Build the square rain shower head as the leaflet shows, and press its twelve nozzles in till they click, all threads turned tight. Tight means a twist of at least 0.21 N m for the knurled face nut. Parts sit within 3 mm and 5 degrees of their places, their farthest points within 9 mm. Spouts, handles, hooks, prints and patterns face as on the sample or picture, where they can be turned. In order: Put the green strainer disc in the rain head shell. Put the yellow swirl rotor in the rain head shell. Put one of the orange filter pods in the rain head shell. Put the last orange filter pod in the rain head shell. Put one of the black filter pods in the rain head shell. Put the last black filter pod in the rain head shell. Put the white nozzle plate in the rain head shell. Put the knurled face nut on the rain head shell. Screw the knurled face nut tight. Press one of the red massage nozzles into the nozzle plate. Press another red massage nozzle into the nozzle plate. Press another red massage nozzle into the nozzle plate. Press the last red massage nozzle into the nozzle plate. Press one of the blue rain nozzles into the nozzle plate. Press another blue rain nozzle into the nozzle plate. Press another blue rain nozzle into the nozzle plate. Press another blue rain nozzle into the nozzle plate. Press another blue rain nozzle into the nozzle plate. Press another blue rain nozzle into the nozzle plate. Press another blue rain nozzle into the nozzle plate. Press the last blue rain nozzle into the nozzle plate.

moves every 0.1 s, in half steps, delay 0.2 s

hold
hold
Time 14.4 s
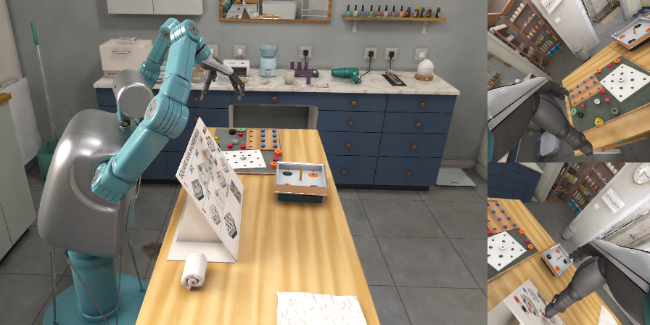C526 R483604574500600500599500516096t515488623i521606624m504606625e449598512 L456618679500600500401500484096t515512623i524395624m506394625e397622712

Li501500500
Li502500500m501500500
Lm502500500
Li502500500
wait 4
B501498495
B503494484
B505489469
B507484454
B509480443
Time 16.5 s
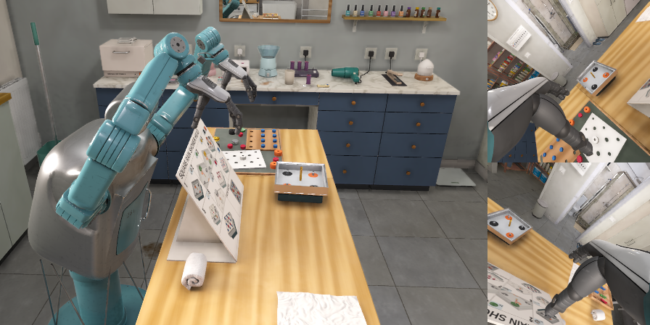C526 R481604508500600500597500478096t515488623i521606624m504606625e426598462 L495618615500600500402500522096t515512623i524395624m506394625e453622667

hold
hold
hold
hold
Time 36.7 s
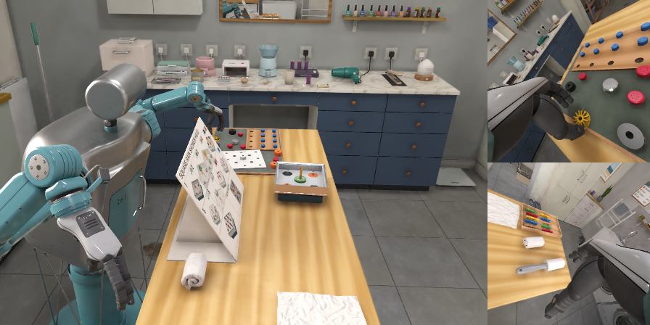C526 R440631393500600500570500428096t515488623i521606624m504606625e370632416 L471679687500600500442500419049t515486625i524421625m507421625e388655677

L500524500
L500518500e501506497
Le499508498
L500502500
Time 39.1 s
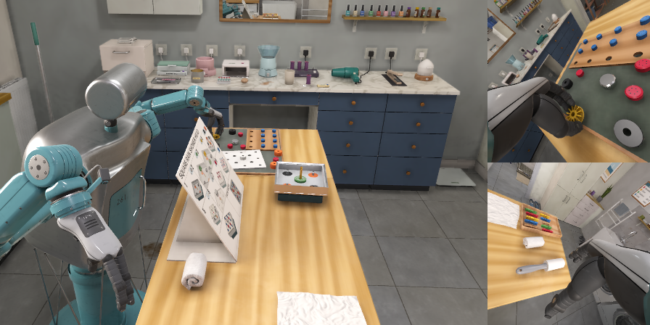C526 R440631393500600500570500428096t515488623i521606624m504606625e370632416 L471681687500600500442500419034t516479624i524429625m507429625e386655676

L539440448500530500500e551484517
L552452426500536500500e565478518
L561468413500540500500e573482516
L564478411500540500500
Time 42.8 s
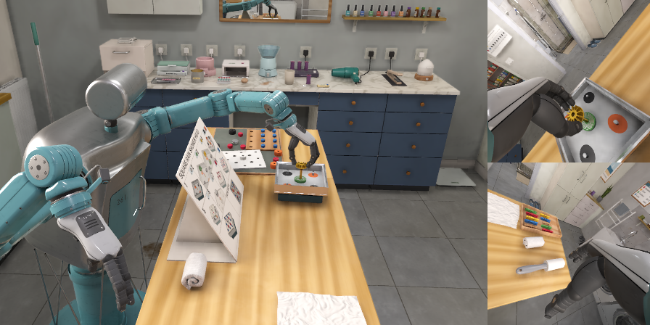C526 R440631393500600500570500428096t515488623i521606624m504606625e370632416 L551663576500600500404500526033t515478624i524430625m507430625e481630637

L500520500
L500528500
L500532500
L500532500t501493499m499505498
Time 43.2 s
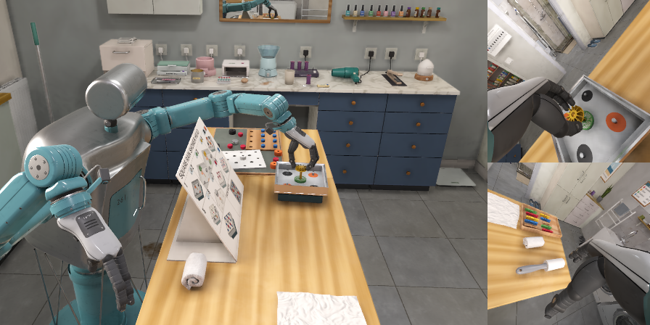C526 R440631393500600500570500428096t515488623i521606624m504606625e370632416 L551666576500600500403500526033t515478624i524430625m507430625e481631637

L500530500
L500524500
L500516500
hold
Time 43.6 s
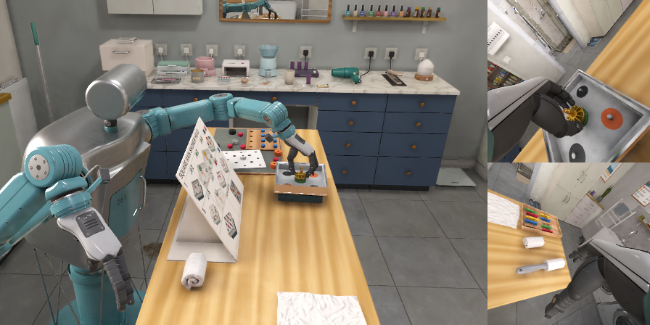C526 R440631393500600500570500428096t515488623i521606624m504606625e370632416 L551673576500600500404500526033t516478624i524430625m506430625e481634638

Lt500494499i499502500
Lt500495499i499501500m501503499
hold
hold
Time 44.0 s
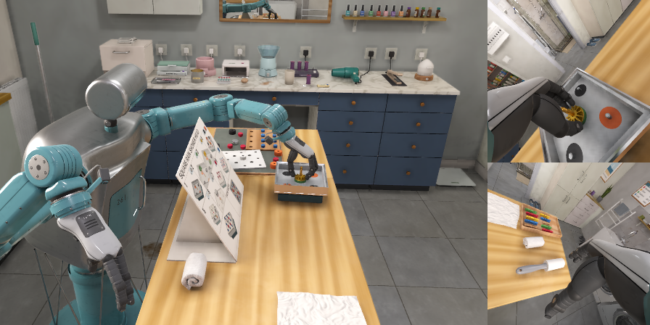C526 R440631393500600500570500428096t515488623i521606624m504606625e370632416 L551674576500600500404500526033t516479624i524430625m506430625e481635639

Lt500497500i500501500m500502500
L500500500500502500500t500499500i501500500m499500500
Lt500501500i500499500m499499500
L500498500500500500500t500502500i500498500m500498500
L500494500t500502500i499497500m500498500
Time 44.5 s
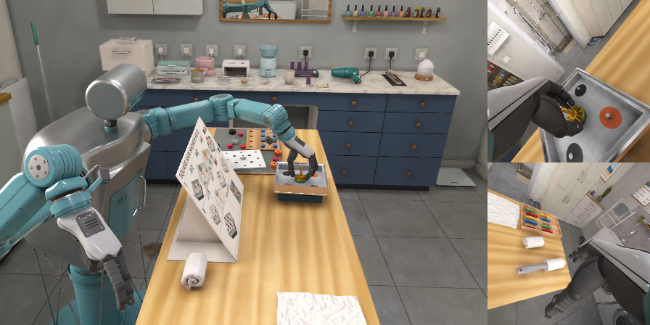C526 R440631393500600500570500428096t515488623i521606624m504606625e370632416 L551674576500600500404500527035t516479625i524429625m506429625e481635639

L500488500t500503500i500497500m500497500
L500476500i500497500m500497500
L500466500m500497500e500480496
L500454500e499472494
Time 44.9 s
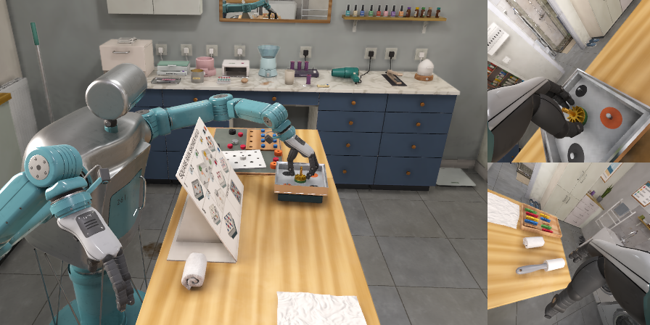C526 R440631393500600500570500428096t515488623i521606624m504606625e370632416 L551673576500600500404500527039t516481625i524427625m506427625e481635638

L500448500i500499500
L499452498
L500464500
L500476500
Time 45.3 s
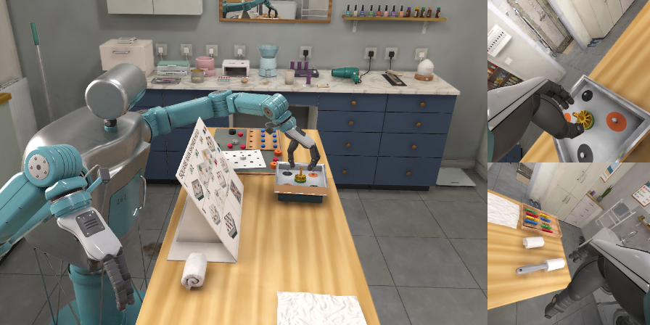C526 R440631393500600500570500428096t515488623i521606624m504606625e370631417 L551664576500600500404500527043t516483625i524425625m506424625e480630637

L500488500
hold
L500498500
hold
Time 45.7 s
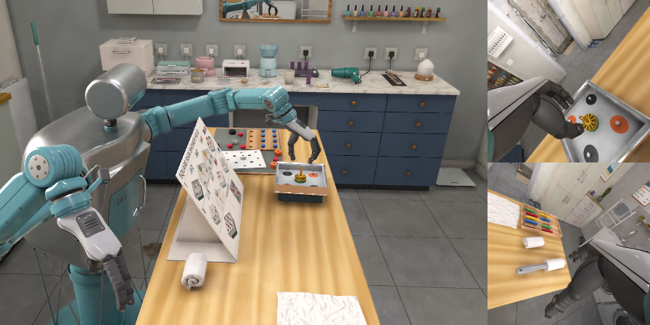C526 R440631393500600500570500428096t515488623i521606624m504606625e370632417 L550658576500600500404500527044t516483625i524424625m506424625e481628636

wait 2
Li500498501
Lt499507501i498491502m500509497
Lt499517501i495481501m499523480
Lt500525499i495476498m500530461
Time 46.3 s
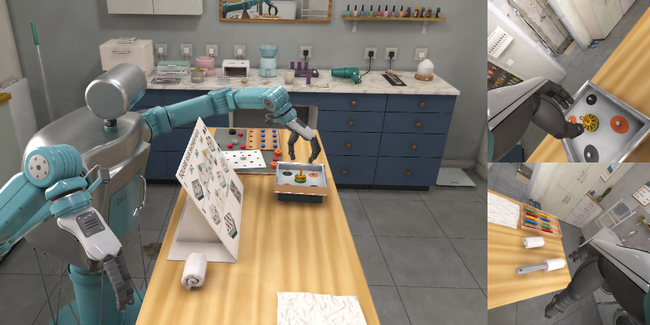C526 R440631393500600500570500428096t515488623i521606624m504606625e370632417 L550658576500600500404500527044t516483625i524423626m506424625e481628636

Lt501523498i494480497m501522455
Lt500514497i495488497m501510473
hold
Lm500500495
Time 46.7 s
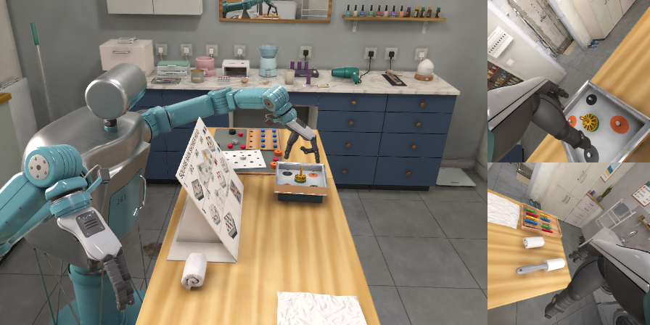C526 R440631393500600500570500428096t515488623i521606624m504606625e370632417 L550658576500600500404500527067t515508624i517397625m506456582e481628636

Lt500501500
Lt500498501i500501501
L499496505t500488502i500506502
L493492516500504500500t500483502i500511502
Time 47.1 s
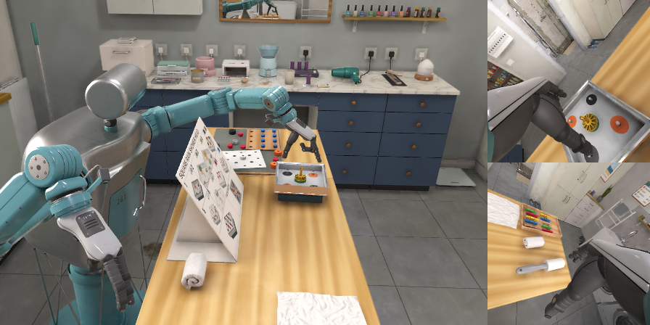C526 R440631393500600500570500428096t515488623i521606624m504606625e370632417 L550658576500600500404500527072t515512623i515394624m506456575e481628636

L487490533500510500500i500515501
L482494549500514500500t500490499i500512500
L476500562498518501500t500491499i500510499
L469504575498522501500t500489500i500511500
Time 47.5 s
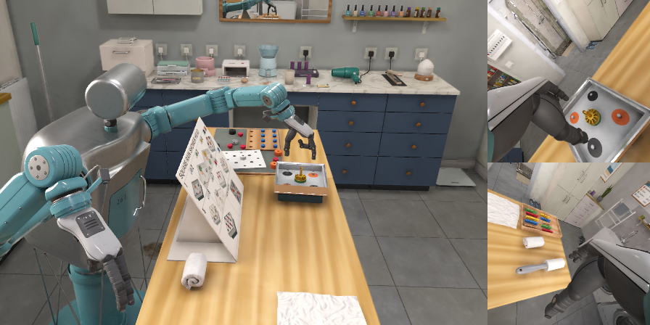C526 R440631393500600500570500428096t515488623i521606624m504606625e370632417 L549656581500600501405500531048t515496625i515408626m506456574e479628640

L466506582500522500500t500489500i500512500
L466508582500524500500t500496500i500505500
L466512582500524500500t500498500i500505500
L466516582500522500500t500498500i500503500
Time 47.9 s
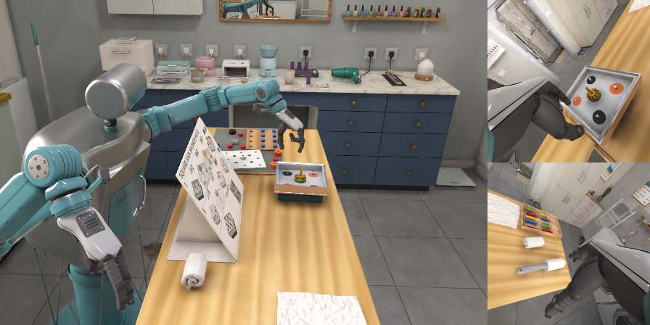C526 R440631393500600500570500428096t515488623i521606624m504606625e370632417 L542657597500600500411500545030t515484625i515421625m506456574e471631653

L467526579501522502500
L471536574501522502500i500503500
L479552556501516502500t501493499i501508499m500500498
L487562533500508500500t500498500i500502500m501500500
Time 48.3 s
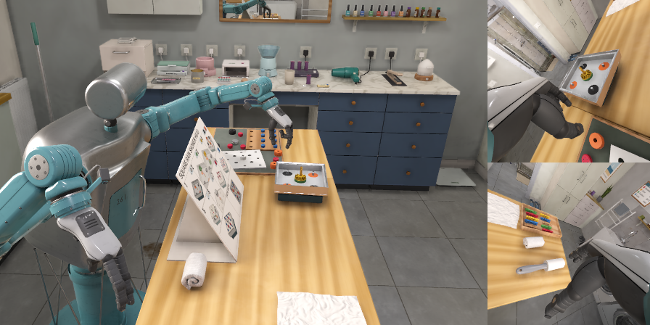C526 R440631393500600500570500428096t515488623i521606624m504606625e370632417 L535662614500600500420500560026t515482624i515425625m506456574e460636665

L494562513500504500500t500501500i500499500m500500501
L498552504t500503500
L500536500
L503520501
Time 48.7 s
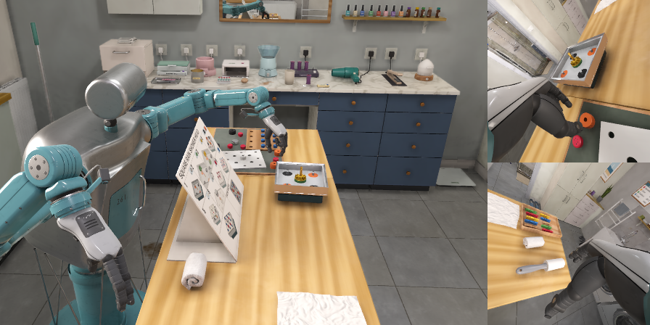C526 R440631393500600500570500428096t515488623i521606624m504606625e370632417 L532674620500600500424500565023t515480624i515427625m506457574e453639670

L500510500
hold
L500500500
hold
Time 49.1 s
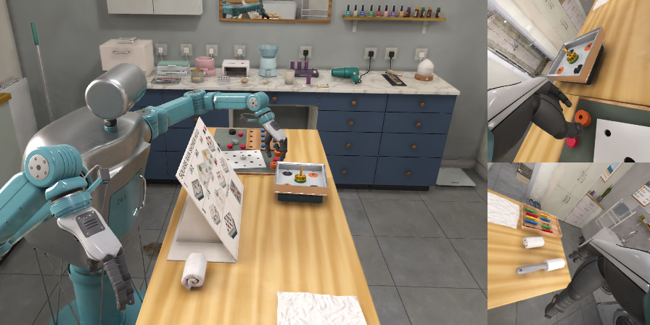C526 R440631393500600500570500428096t515488623i521606624m504606625e370632417 L532678620500600500424500565025t515481624i515426625m506456574e453641671

hold
L497508499
L495518499
L495526499
L497528499
L500522500
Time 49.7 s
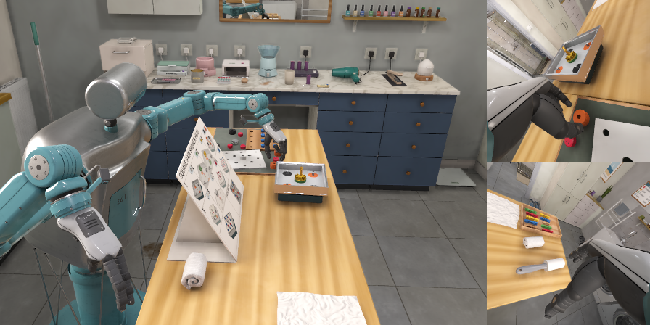C526 R440631393500600500570500428096t515488623i521606624m504606625e370632417 L532680620500600500424500565025t515481624i515426625m506456574e452641671

L500516500t500497500i500502500
L500508500t500495500i500504500
Li500504500
Lt500496500i500504500
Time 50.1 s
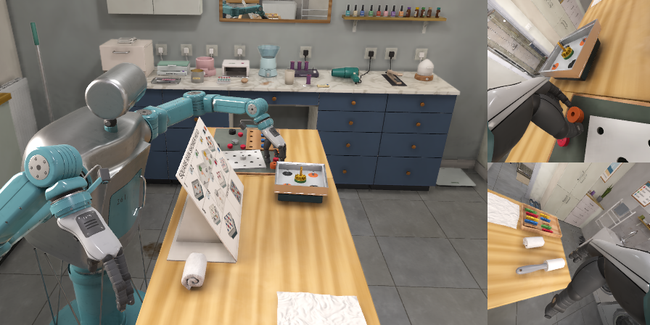C526 R440631393500600500570500428096t515488623i521606624m504606625e370632417 L531684620500600500424500565024t515481624i515426625m506456574e452642671

Lt500497500i500504500
Lt500497500i500504500
Lt500501500i499500500
L500498500t500496499i500505499m500500499
L500494500t500490498i501510498m500500497
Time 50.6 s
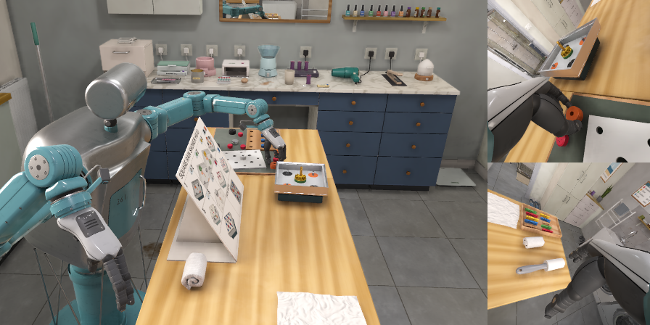C526 R440631393500600500570500428096t515488623i521606624m504606625e370632417 L531685620500600500424500565017t515476624i516431625m506456574e452642671

L500486500t501486497i502514497
L500480500m500500497
L500472500t501485497i501514496m500500497e503490498
L500466500m500500497e503488498
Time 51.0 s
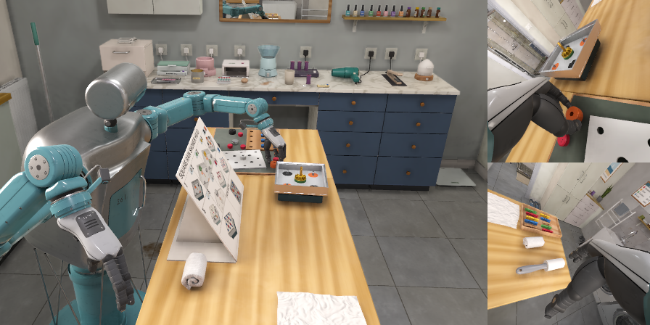C526 R440631393500600500570500428096t515488623i521606624m504606625e370632417 L531683620500600500424500565015t515475624i515433625m506456572e452642671

L500458500t501490498i501509498m500500497e505488497
L500454500t500494499i501505499m500500497e507488496
L500452500m500500497
L502452499m500500497
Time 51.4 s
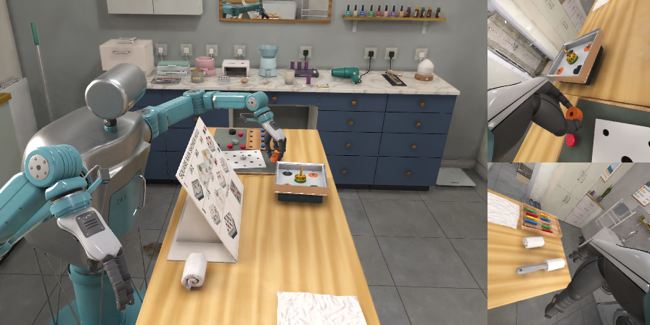C526 R440631393500600500570500428096t515488623i521606624m504606625e370632417 L531676620500600500424500565014t515474624i515433625m506456569e452640671

L507456492500490500500m500499498
L514460485500480500500
L521466476500470500500
L525472472500464500500
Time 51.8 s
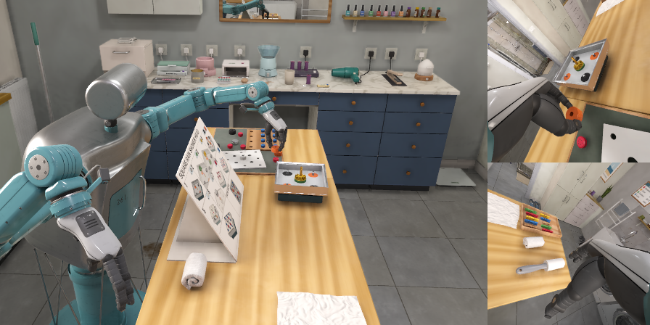C526 R440631393500600500570500428096t515488623i521606624m504606625e370632416 L532666619500600500422500563015t515475624i515432625m506456565e454637670

L528478468500462500500
L531482466500460500500
L532488468500460500500
L533490465500462500500
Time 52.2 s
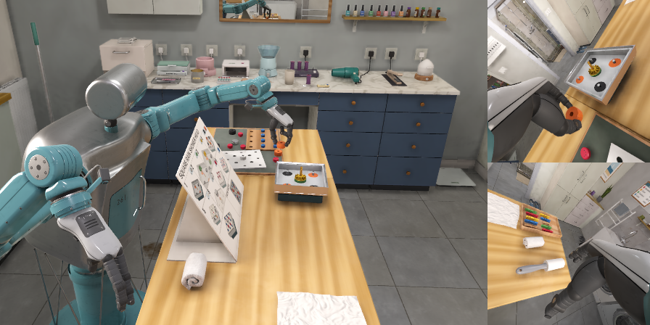C526 R440631393500600500570500428096t515488623i521606624m504606625e370632416 L537660614500600500409500542016t515475624i515432625m506455565e460635665

L533490465500462500500
L533492465500460500500
L531494466500460500500e536476450
L531494466502462499500
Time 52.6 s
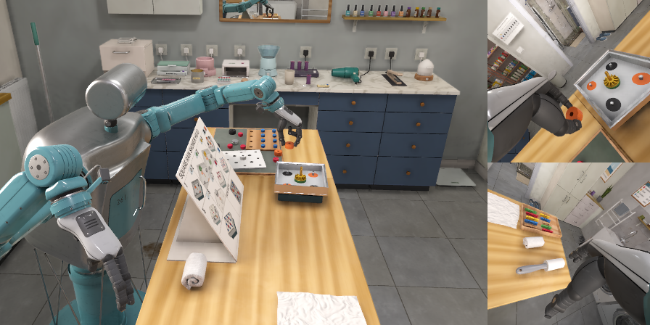C526 R440631393500600500570500428096t515488623i521606624m504606625e370632416 L544658606500600500401500515016t515475624i515432625m506455565e469632656

L533494465501462497500
L533496465499460498500
L533498465500460500500
L533500465500462500500
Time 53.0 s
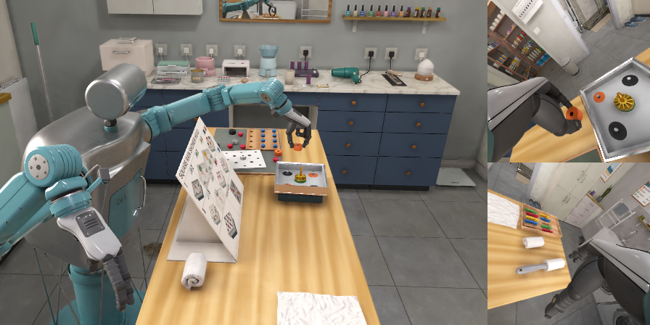C526 R440631393500600500570500428096t515488623i521606624m504606625e370632417 L551656599500600500401500486016t515475624i515432625m506455565e476628645

L532502463502462499500
L531506466502462499500
L531514469500464500500
L525524474500466500500
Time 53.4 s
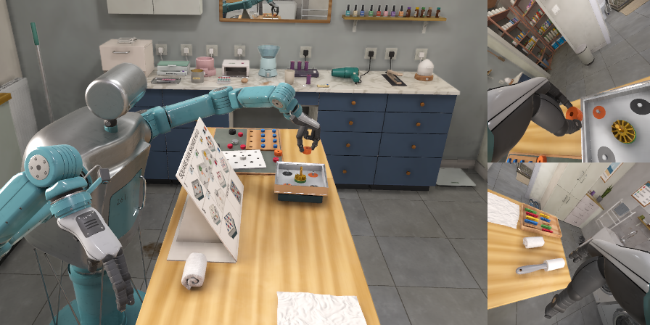C526 R440631393500600500570500428096t515488623i521606624m504606625e370632416 L558656592500600500409500458016t515475624i515432625m506455565e483625629

L514532485502478499500
L504534495
L500530500
L500522500
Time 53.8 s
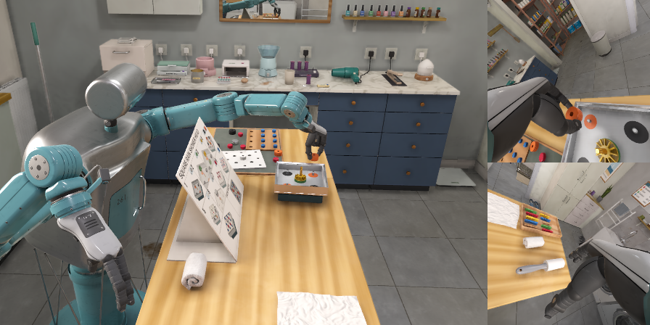C526 R440631393500600500570500428096t515488623i521606624m504606625e370632416 L563661586500600500422500438016t515475624i515432625m506455565e486627615

L499514498
L500508500
hold
hold
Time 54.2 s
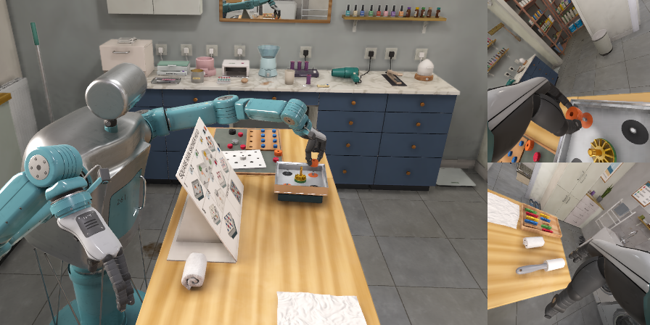C526 R440631393500600500570500428096t515488623i521606624m504606625e370632416 L563666586500600500422500438016t515475624i515432625m506455565e486629616

hold
L502508499
L502516499
L502522499
L501522502e500504504
